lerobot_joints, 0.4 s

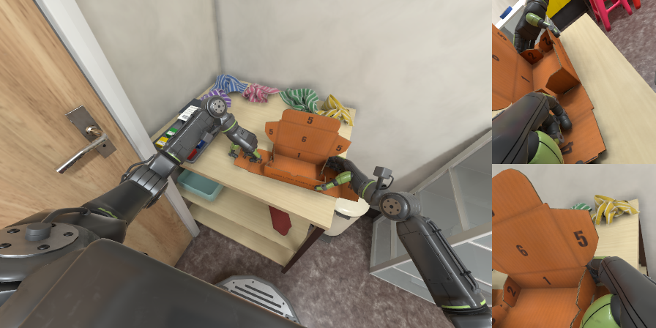R joints 22 35 -33 99 65 -35 45, 521 -74 835, 3 86 -50, 100 -3 1, 96, tips 10 -15 120, 19 114 119, 3 110 124, -12 111 120, -27 107 100. L joints 41 27 -25 77 72 -93 -66, 510 185 798, 0 1 -100, -3 100 1, 28, tips 17 -14 108, 17 -71 106, 6 -43 72, -10 -40 64, -21 -39 58. Torso joints 372. Base. Camera 92 27 1334, 59 22 -78, 35 -94 0
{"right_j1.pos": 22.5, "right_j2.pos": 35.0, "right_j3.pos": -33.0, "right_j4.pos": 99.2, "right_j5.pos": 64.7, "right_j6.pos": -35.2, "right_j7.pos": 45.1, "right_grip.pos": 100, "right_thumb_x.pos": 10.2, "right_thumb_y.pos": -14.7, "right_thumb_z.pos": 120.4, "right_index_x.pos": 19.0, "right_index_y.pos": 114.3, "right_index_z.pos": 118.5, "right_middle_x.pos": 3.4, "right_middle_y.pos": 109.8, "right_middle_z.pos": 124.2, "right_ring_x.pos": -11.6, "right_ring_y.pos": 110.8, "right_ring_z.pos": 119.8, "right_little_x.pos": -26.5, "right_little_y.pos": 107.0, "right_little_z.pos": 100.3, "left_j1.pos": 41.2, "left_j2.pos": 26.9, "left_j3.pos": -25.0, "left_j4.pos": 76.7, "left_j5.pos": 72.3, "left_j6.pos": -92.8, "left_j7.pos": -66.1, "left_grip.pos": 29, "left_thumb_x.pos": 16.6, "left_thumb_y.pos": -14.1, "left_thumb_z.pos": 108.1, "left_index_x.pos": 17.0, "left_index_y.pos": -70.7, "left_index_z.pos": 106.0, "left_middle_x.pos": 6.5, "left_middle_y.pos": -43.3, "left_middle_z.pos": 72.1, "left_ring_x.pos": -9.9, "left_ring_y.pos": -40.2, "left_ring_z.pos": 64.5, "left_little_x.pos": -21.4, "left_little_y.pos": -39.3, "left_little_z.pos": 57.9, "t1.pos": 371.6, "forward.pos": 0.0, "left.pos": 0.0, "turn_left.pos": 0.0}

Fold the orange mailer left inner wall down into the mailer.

{"right_j1.pos": 22.4, "right_j2.pos": 34.1, "right_j3.pos": -33.5, "right_j4.pos": 99.2, "right_j5.pos": 63.2, "right_j6.pos": -35.2, "right_j7.pos": 46.3, "right_grip.pos": 100, "right_thumb_x.pos": 15.2, "right_thumb_y.pos": -6.7, "right_thumb_z.pos": 122.4, "right_index_x.pos": 21.0, "right_index_y.pos": 106.3, "right_index_z.pos": 121.5, "right_middle_x.pos": 3.6, "right_middle_y.pos": 98.3, "right_middle_z.pos": 125.8, "right_ring_x.pos": -12.6, "right_ring_y.pos": 107.8, "right_ring_z.pos": 120.8, "right_little_x.pos": -27.7, "right_little_y.pos": 104.5, "right_little_z.pos": 102.1, "left_j1.pos": 42.2, "left_j2.pos": 24.9, "left_j3.pos": -27.2, "left_j4.pos": 77.7, "left_j5.pos": 70.6, "left_j6.pos": -93.0, "left_j7.pos": -63.2, "left_grip.pos": 12, "left_thumb_x.pos": 16.6, "left_thumb_y.pos": -28.0, "left_thumb_z.pos": 104.4, "left_index_x.pos": 16.8, "left_index_y.pos": -67.6, "left_index_z.pos": 105.9, "left_middle_x.pos": 6.5, "left_middle_y.pos": -43.4, "left_middle_z.pos": 67.5, "left_ring_x.pos": -9.6, "left_ring_y.pos": -40.1, "left_ring_z.pos": 59.8, "left_little_x.pos": -20.8, "left_little_y.pos": -39.3, "left_little_z.pos": 54.4, "t1.pos": 371.4, "forward.pos": 0.0, "left.pos": -0.1, "turn_left.pos": 0.0}
